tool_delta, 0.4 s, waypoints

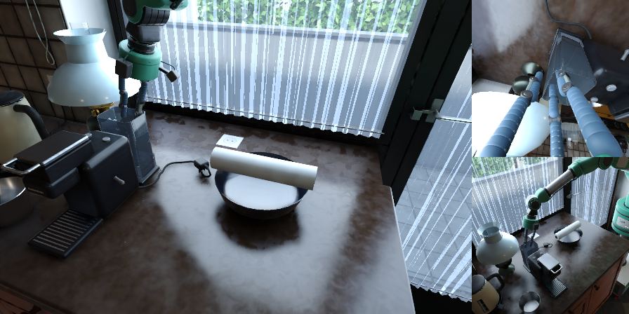R -292 333 716, -33 94 12, 59 30 -75, 34. Camera 519, 1 55 83, 100 -1 0

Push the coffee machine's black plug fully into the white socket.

R503502457499500499500
